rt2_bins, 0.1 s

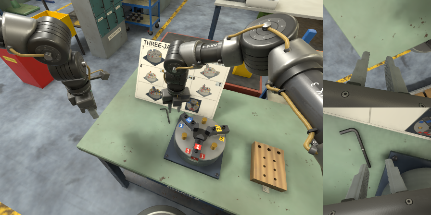R 568 -61 70, 0 -1 -100, 10 -99 1, 30. L 481 250 172, 0 0 -100, -90 -44 0, 27. Base. Camera 126 0 646, 62 0 -78, -1 -100 0

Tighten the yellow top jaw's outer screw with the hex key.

0 129 133 125 127 129 130 186 128 128 128 128 128 128 192 128 128 128
